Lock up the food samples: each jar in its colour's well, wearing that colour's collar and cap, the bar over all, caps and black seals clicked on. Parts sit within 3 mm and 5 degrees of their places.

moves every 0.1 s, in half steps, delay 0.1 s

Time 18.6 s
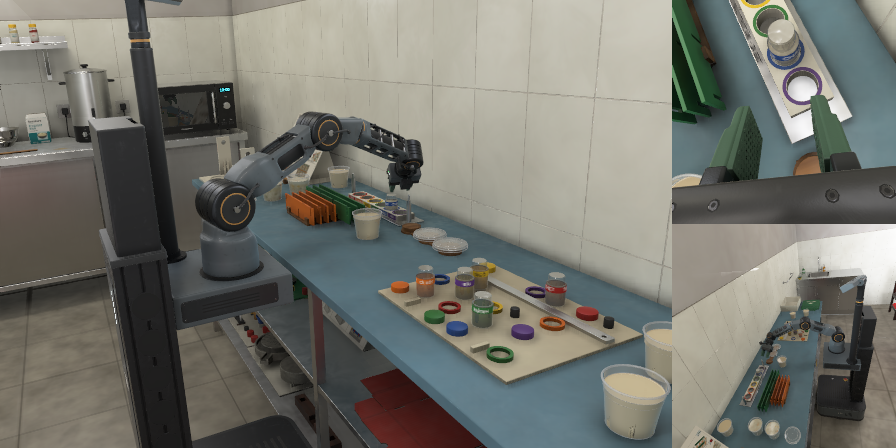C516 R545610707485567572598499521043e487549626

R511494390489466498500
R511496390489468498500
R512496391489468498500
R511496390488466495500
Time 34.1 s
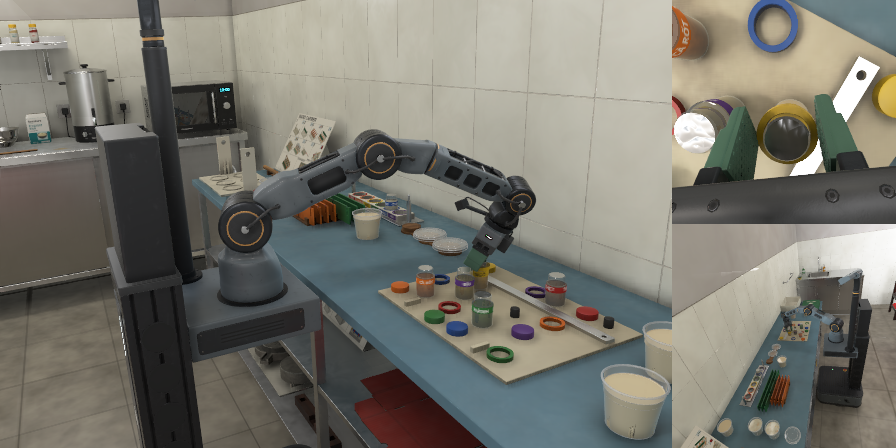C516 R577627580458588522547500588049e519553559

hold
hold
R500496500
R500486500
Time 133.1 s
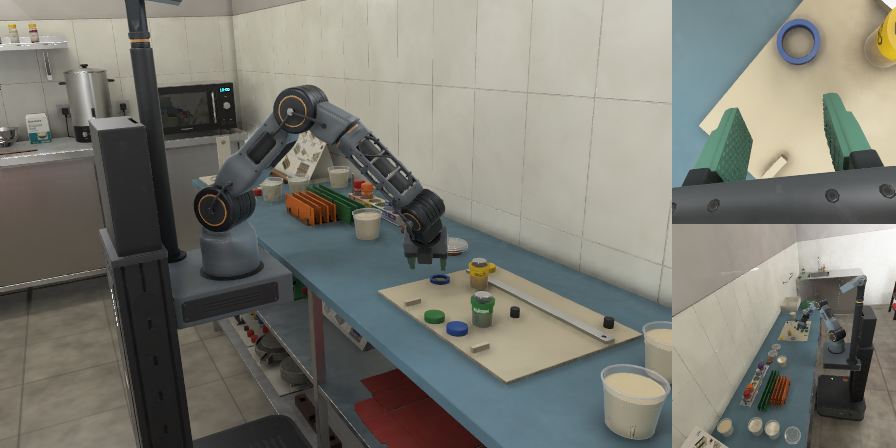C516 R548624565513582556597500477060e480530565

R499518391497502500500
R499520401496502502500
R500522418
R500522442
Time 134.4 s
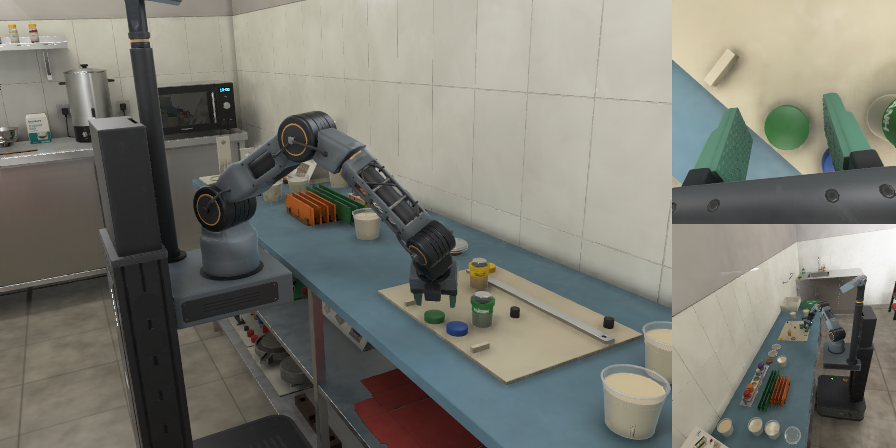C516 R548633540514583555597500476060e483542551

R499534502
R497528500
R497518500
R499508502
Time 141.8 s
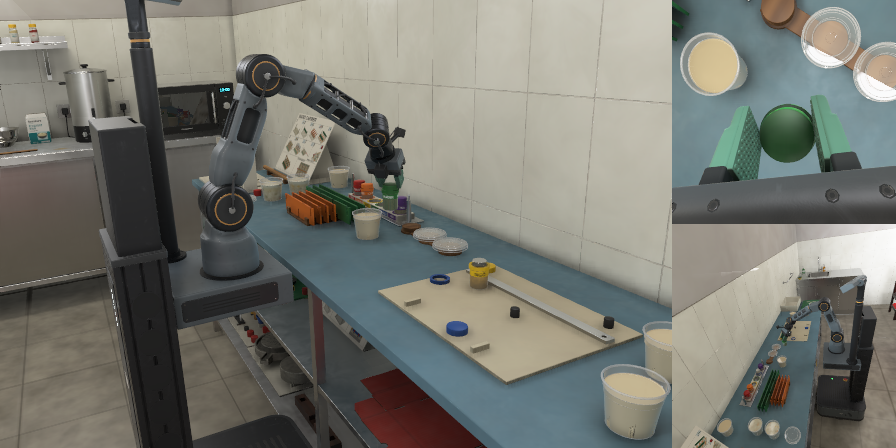C516 R532594664523583550591500458043e454512601

R469496603501498498500
R470498599
R475500584502498501500
R479502567
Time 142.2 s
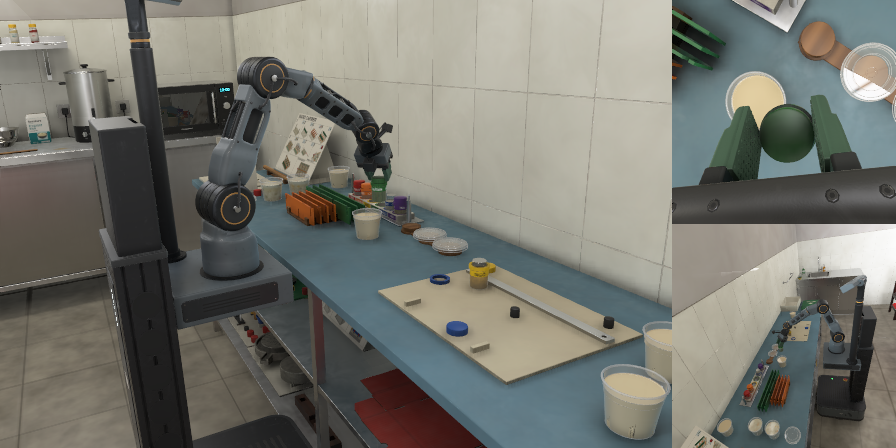C516 R526594681523583550591500459043e455514608

R488502545
R492504528
hold
R499502502
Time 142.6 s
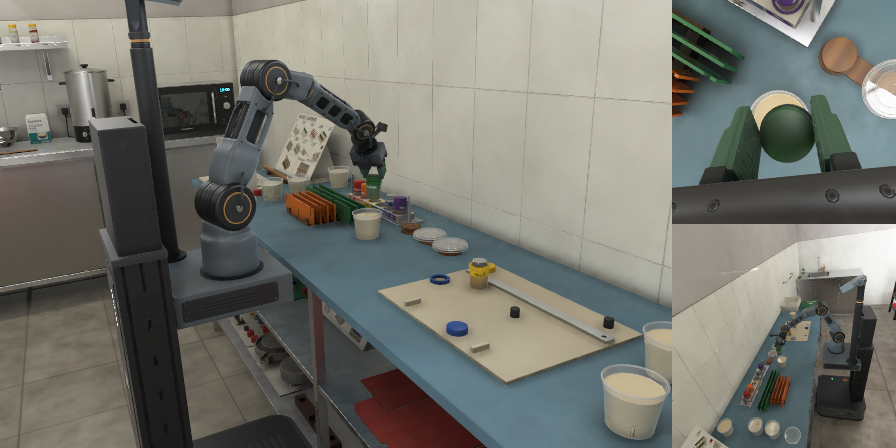C516 R524595688523583551591500459043e456516612

hold
hold
R500498500 B499500499
B494500492
B484500478
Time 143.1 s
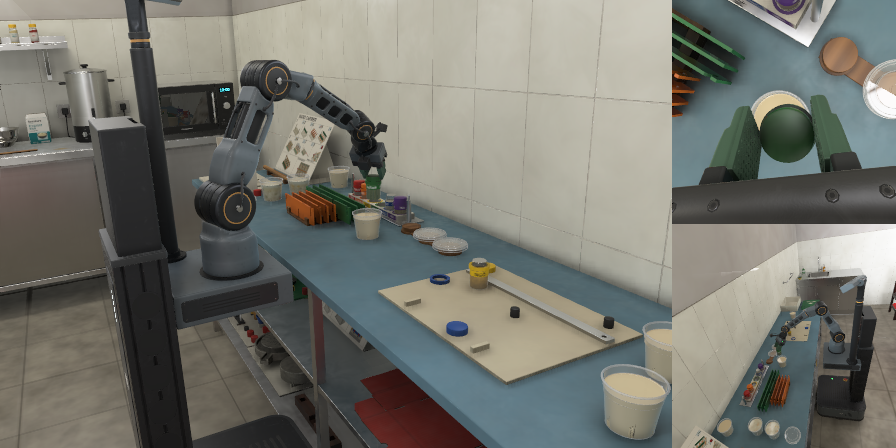C516 R524595687523583551591500458043e455515611

R500498497 B473501461
B463502446
R501498496 B456503436
B451503432
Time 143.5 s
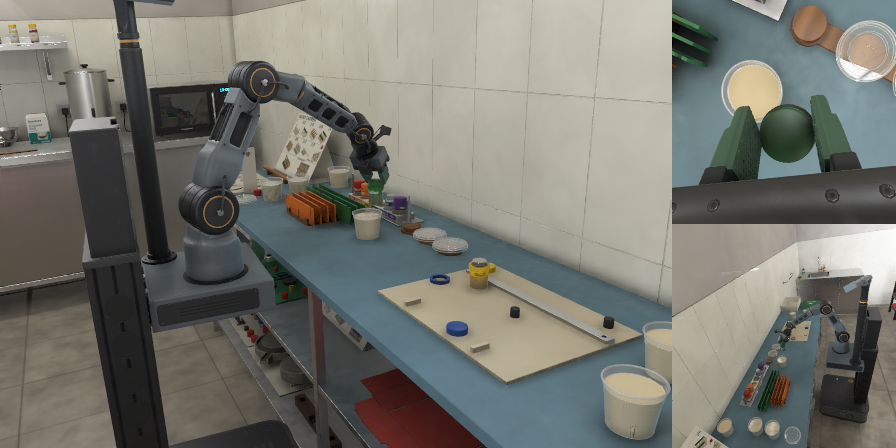C516 R525595660531583546582500443043e446516599

B449503430
B449503431
R500500500 B453503435
B460502446
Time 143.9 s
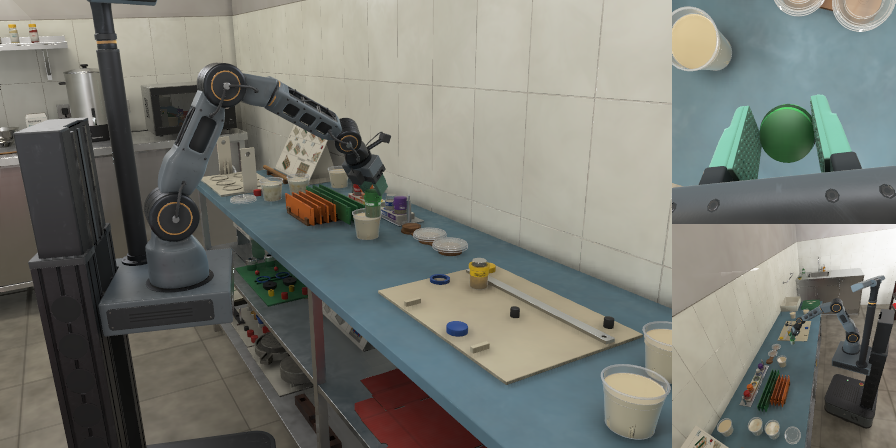C516 R520594632539583540571500430043e429515585

B469501459
R500502503 B480501474
B491500489
R502502504 B492500507
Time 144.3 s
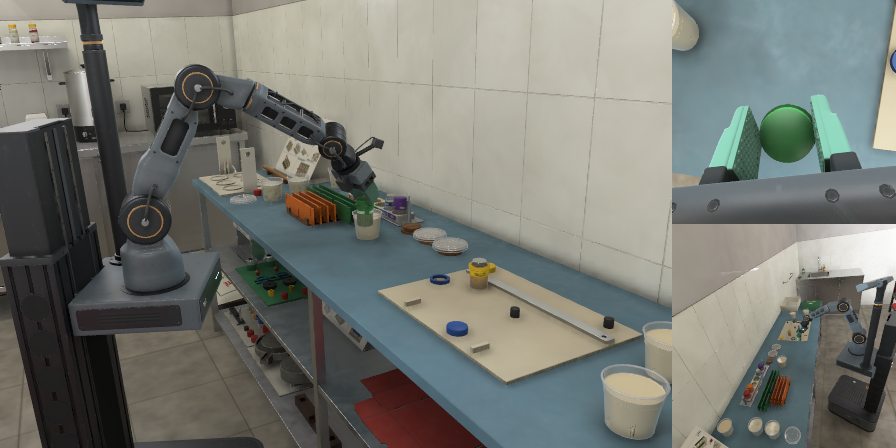C516 R516595619543583536565500424043e421515580

B483500524
R495496503 B470499541
B459498555
B452497565
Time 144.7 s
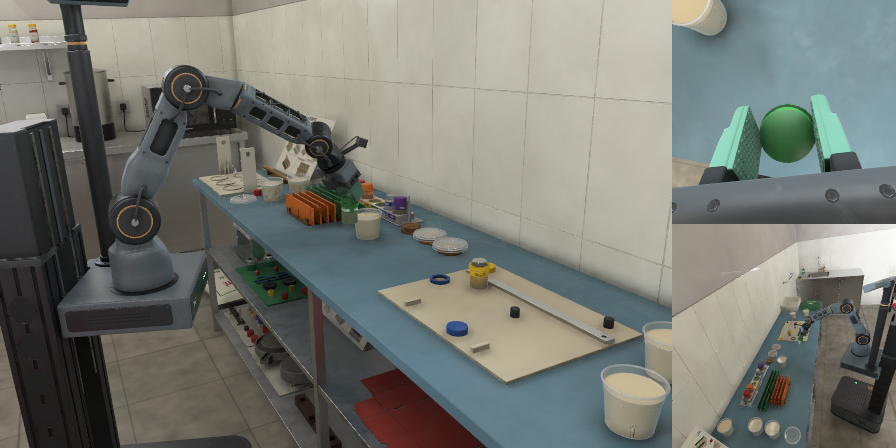C516 R494595637537583541574500433043e408516584

R497498500 B447497569
B446497570
B448497567
B454497560
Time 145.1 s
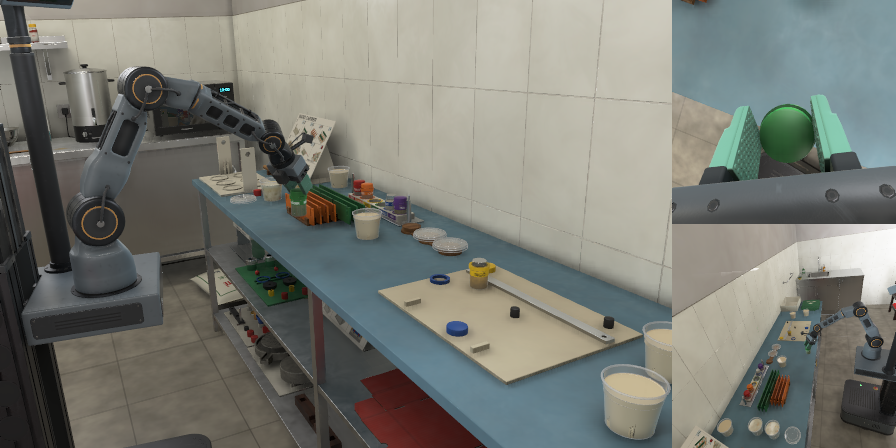C516 R460594655530583547585500447043e382515589

B462498548
B474499532
R504502498 B487500515
R507502498
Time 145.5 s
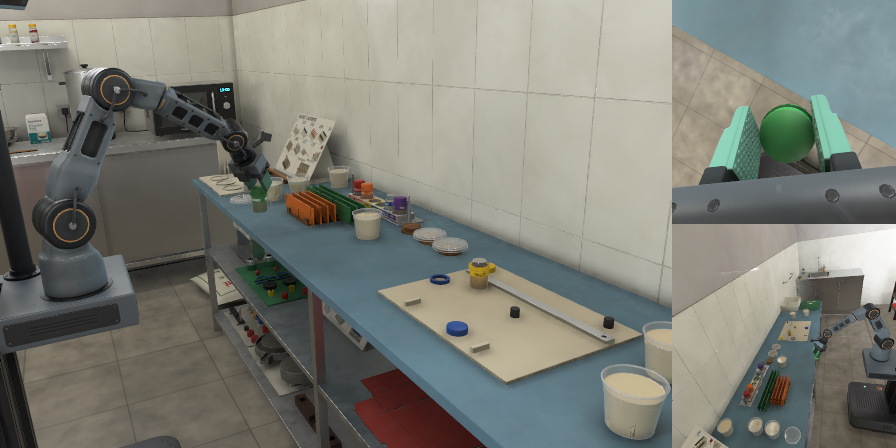C516 R438594663524583550590500456043e368515589

hold
hold
hold
hold
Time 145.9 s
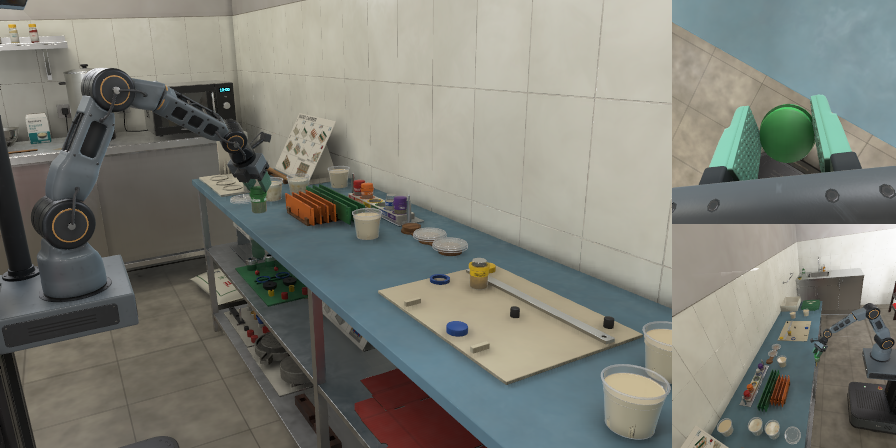C516 R439595663524583550590500456043e369516588

B501500502
B508500511
B519500527
B531501543
R500502503 B541502557
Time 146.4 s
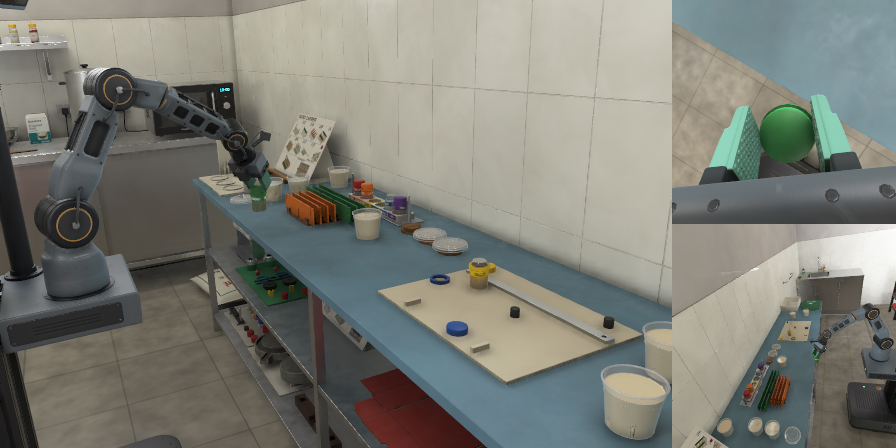C516 R439594670522583551592500461043e373515594

R497500503 B548503566
B551503570
B552503569
B550503566
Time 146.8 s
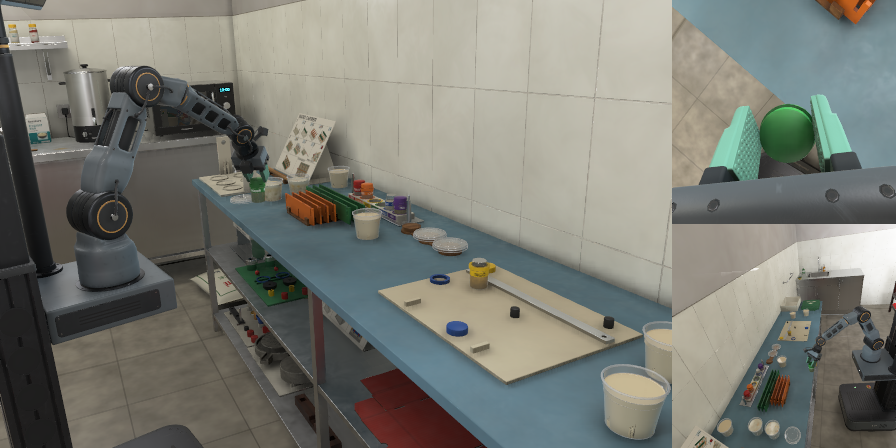C516 R432595701511583555598500479043e383515614

B544503559
B535502547
R500498497 B525501531
B513500514
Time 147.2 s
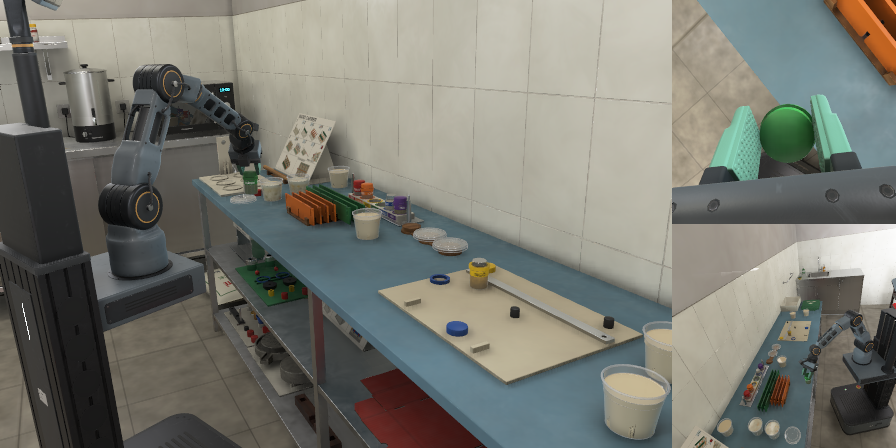C516 R422595725502583555600500496043e388516629

R503498497 B508500498
B514500481
B528499464
R506504502 B541498448
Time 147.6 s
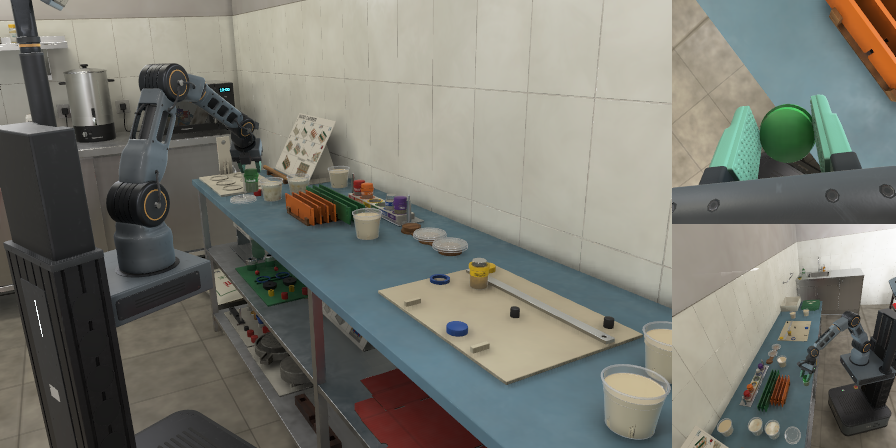C516 R432594728505583556600500492043e394515633

R506502500 B550497438
B556497432
R503500500 B558497431
B556497433
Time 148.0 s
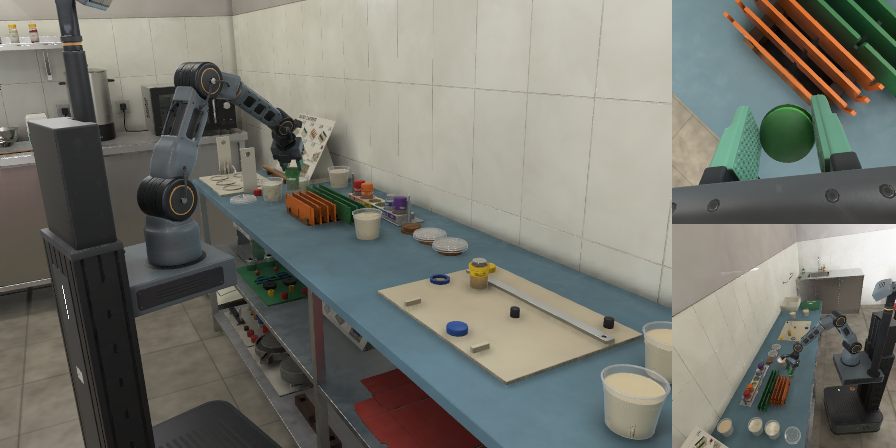C516 R470595728514583554597500476043e419516642

B549497439
B540498451
B528499467
R494496500 B515499485
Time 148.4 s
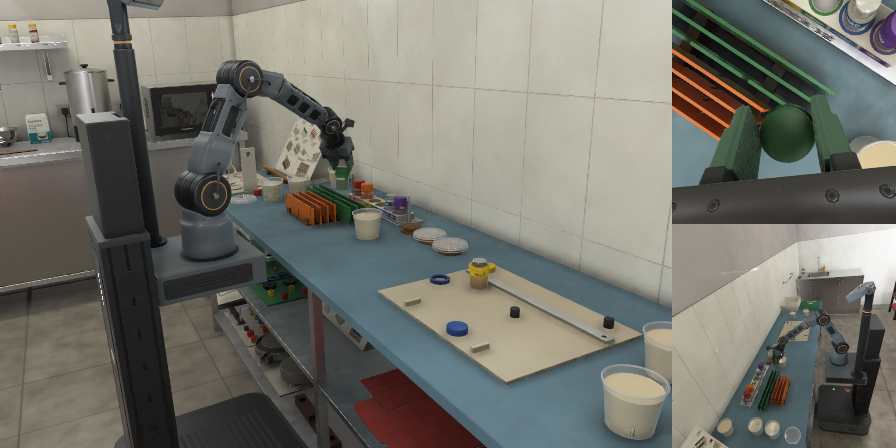C516 R506595722522583551592500460043e439516645

R493496502
hold
hold
hold
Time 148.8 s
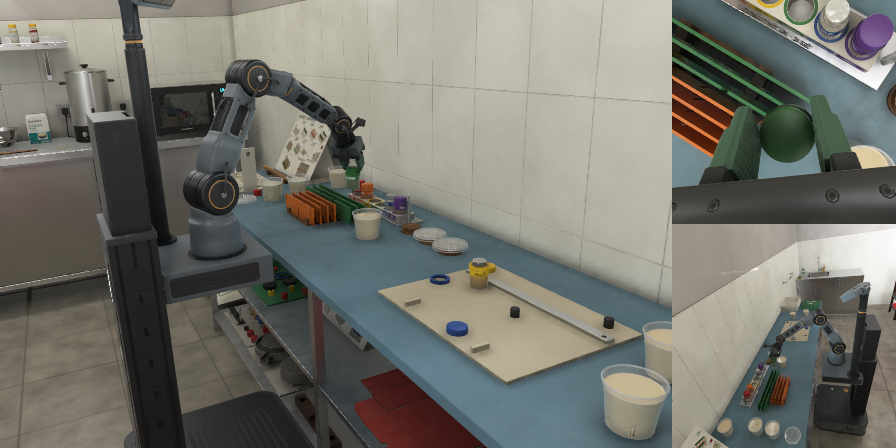C516 R509595722523583551591500458043e440515646

hold
R506502508 B500500500
R516506519
R528512538500498500500
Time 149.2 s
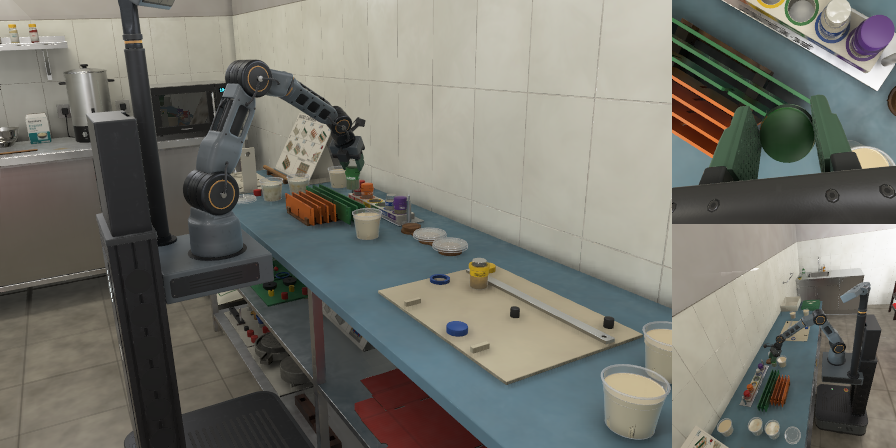C516 R510595724523583551591500459043e442517647

R539516553
R549522566500498500500
R555526571501496498500
R553530573
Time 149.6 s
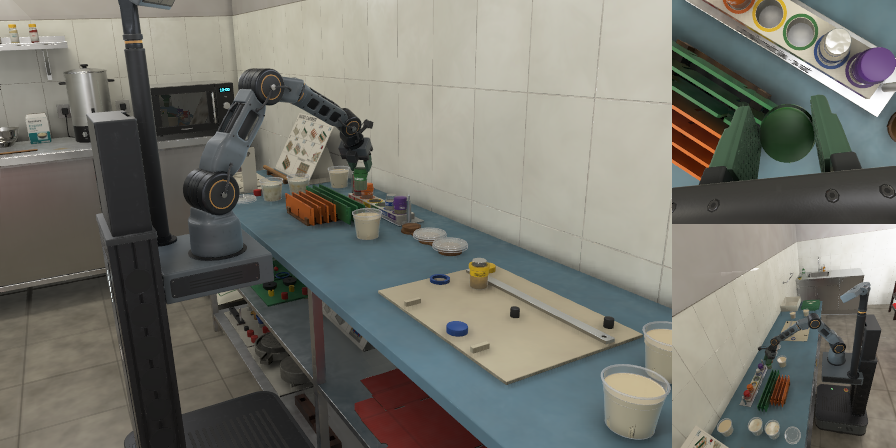C516 R520600737522583551592500461043e451527658

R555534571501498498500
R550538567501498498500
R545542561501496498500
R534544546
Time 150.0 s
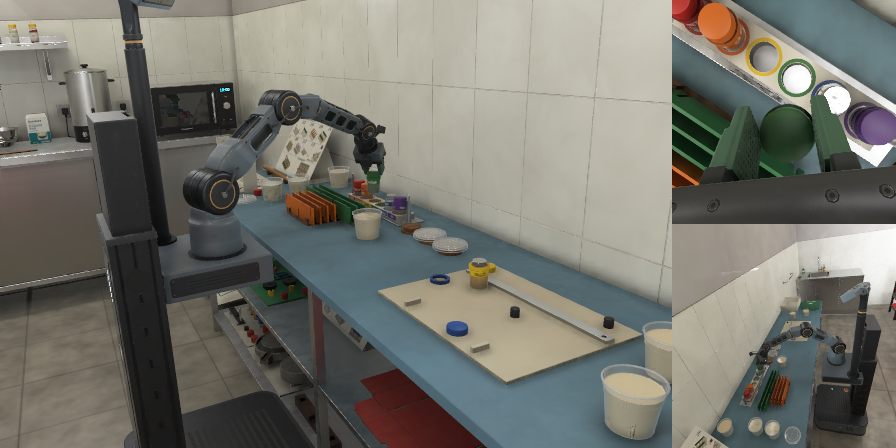C516 R531608751521583551593500463043e461544668

R522544530
R511532515
R505520507
R502510501
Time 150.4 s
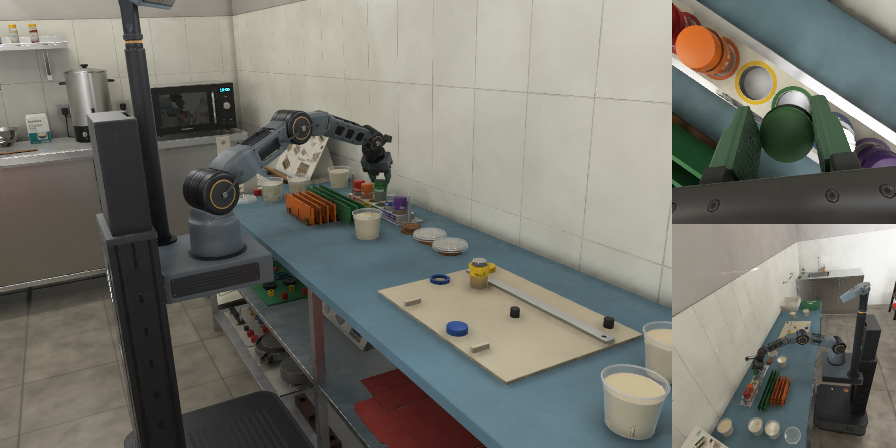C516 R534615755521583552593500463043e464553672

hold
hold
hold
hold
R505502507
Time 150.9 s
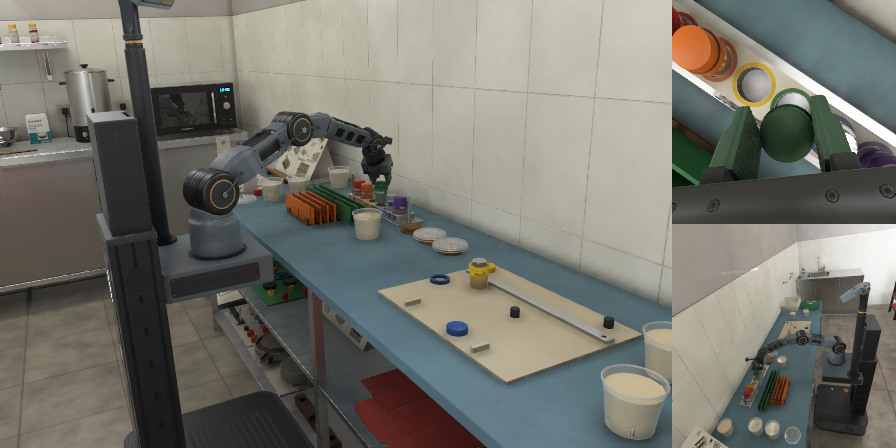C516 R534616755521583552593500463043e464553672

R509506514499500502500
R509516514
R505522510
R502524504
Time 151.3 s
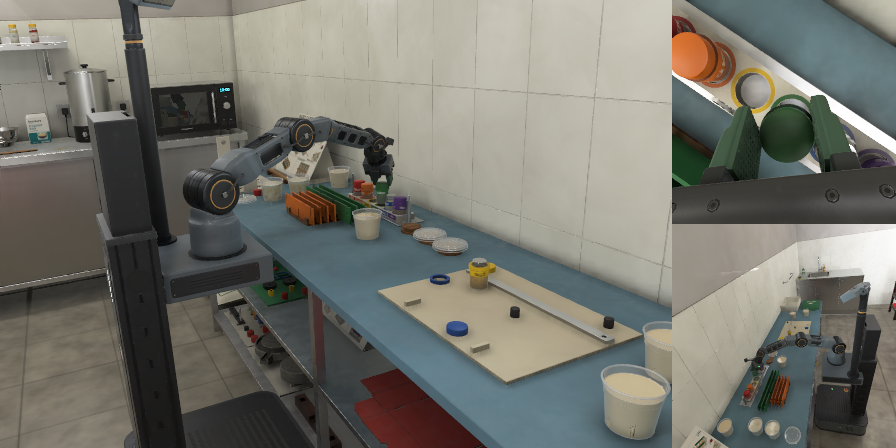C516 R536619758521583551593500463043e466560674

R500526500
R500522500
R500516500
R500510500
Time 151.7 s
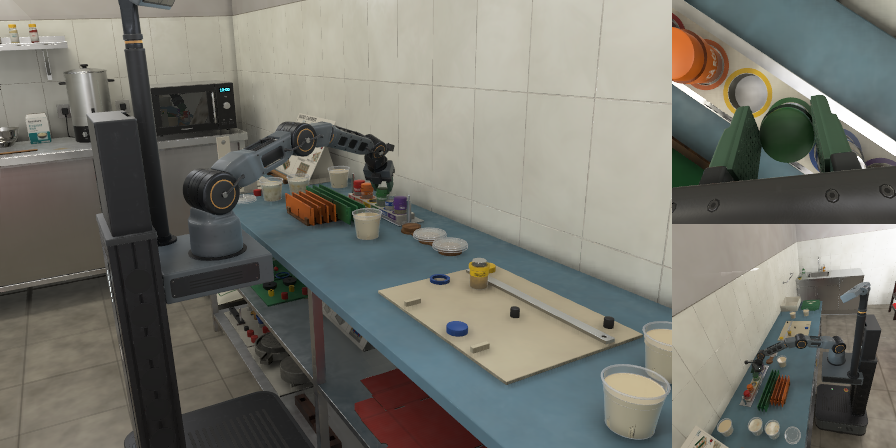C516 R536624758521583551593500463043e467562674

hold
hold
R500500500500500500510
R500500500500500500507
hold
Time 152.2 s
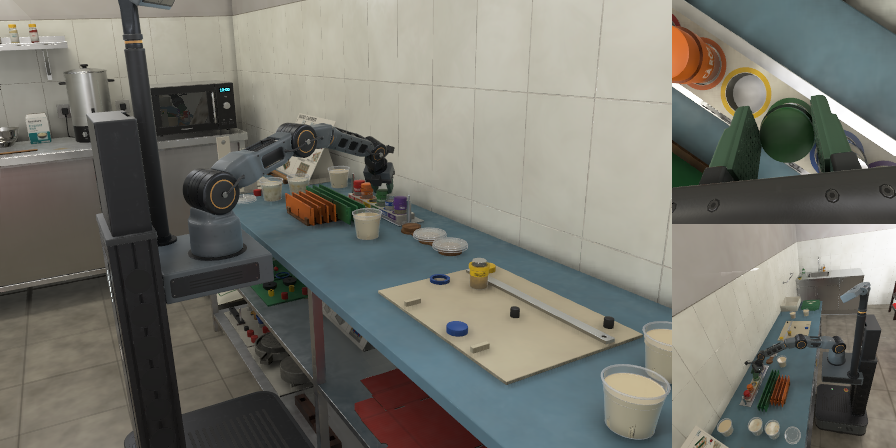C516 R536624758521583552593500463043e467562674

hold
R500498500
R500486500
R501470496
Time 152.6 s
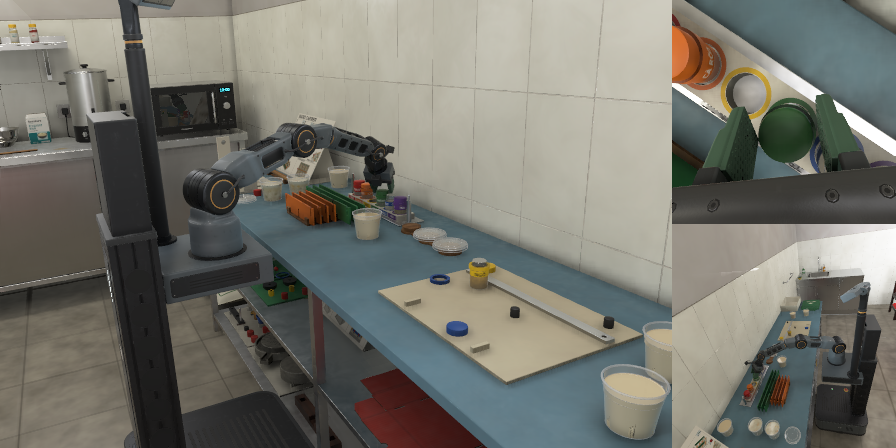C516 R536624758521583551593500463050e466562674

R507450482501502498500
R513442464503506500510
R524450436503512500500
R534470413500516500500
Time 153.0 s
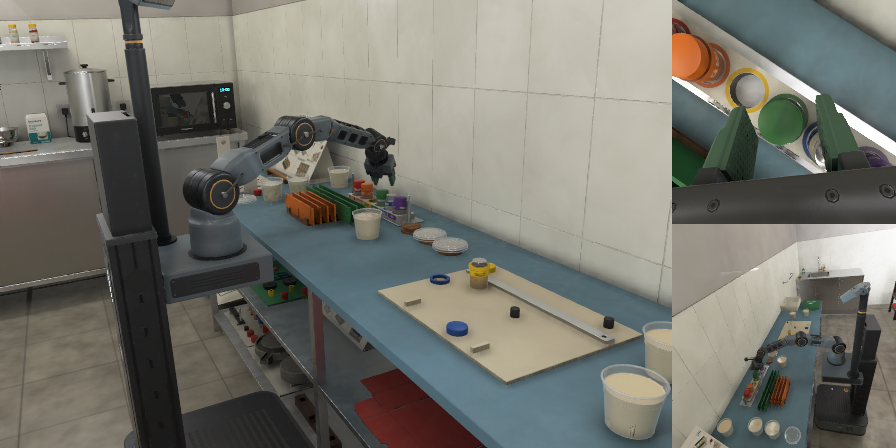C516 R538614753523582552592500460050e466551669

R538486401501516498500
R541496398503516500500
R541500395503518500500
R539502397501518498500
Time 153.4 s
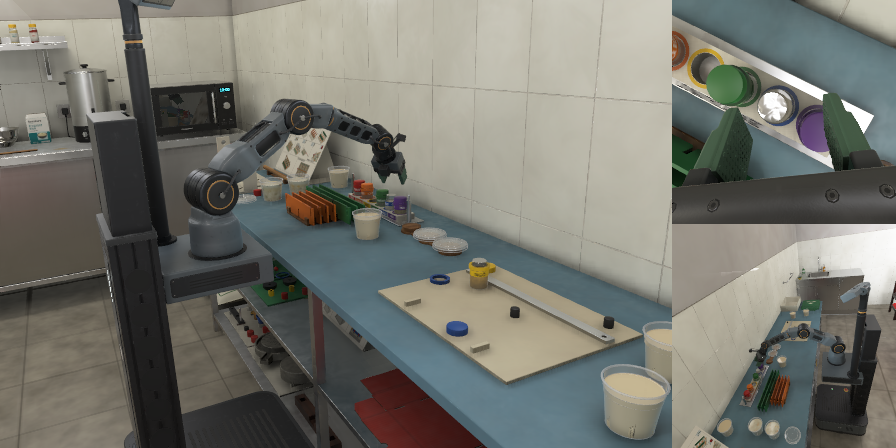C516 R547611729530581550585501447060e466541659

R538502398501518498500
R541504398501518498500
R541504398501518498500
R539506397503518497500
